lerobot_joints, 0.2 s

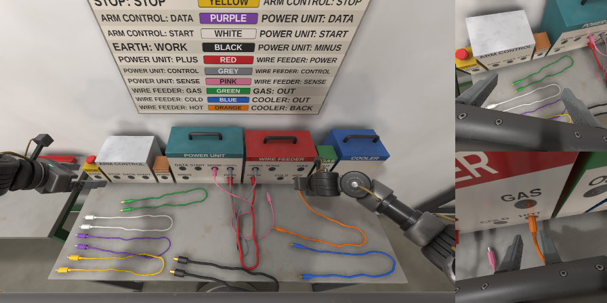R joints 25 42 -47 97 -40 -52 88, 537 -303 97, 51 2 -86, 5 -100 0, 30. L joints 3 76 -4 127 -62 -15 91, 440 416 315, 50 -28 -82, -48 -88 0, 110. Torso joints 931. Base. Head 0 51. Camera 126 0 820, 62 0 -78, 0 -100 0
{"right_j1.pos": 25.0, "right_j2.pos": 42.0, "right_j3.pos": -47.4, "right_j4.pos": 97.0, "right_j5.pos": -39.6, "right_j6.pos": -52.0, "right_j7.pos": 88.3, "right_grip.pos": 27, "left_j1.pos": 3.1, "left_j2.pos": 75.8, "left_j3.pos": -4.1, "left_j4.pos": 127.0, "left_j5.pos": -62.2, "left_j6.pos": -15.3, "left_j7.pos": 91.3, "left_grip.pos": 100, "t1.pos": 930.5, "forward.pos": 0.0, "left.pos": 0.0, "turn_left.pos": 0.0, "pan.pos": -0.1, "tilt.pos": 51.4}

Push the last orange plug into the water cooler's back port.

{"right_j1.pos": 24.3, "right_j2.pos": 45.4, "right_j3.pos": -47.4, "right_j4.pos": 102.6, "right_j5.pos": -43.7, "right_j6.pos": -48.3, "right_j7.pos": 86.5, "right_grip.pos": 24, "left_j1.pos": 3.4, "left_j2.pos": 75.7, "left_j3.pos": -4.3, "left_j4.pos": 126.9, "left_j5.pos": -62.4, "left_j6.pos": -15.4, "left_j7.pos": 91.3, "left_grip.pos": 100, "t1.pos": 930.4, "forward.pos": 0.0, "left.pos": 0.0, "turn_left.pos": 0.0, "pan.pos": -0.1, "tilt.pos": 51.3}
